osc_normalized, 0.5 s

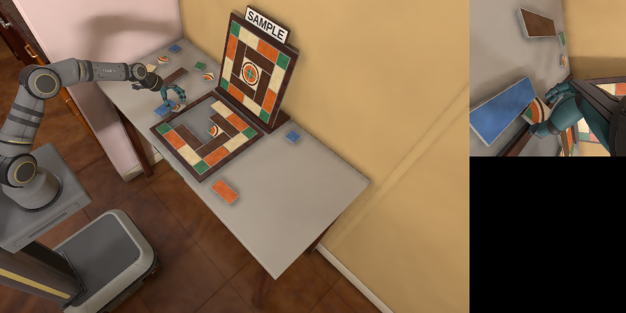R 645 33 37, -1 -48 -88, 98 18 -11, 58, tips 13 4 105, 18 75 105, 3 74 105. Base. Camera 225 -781 960, 38 41 -83, 74 -67 1

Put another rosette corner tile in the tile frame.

[0.003, -0.030, -0.063, -0.007, 0.005, -0.003, 0.05, 0.000, 0.073, 0.000, 0.000, -0.075, 0.000, 0.000, -0.078, 0.000, 0.000, 0.000, 0.000]
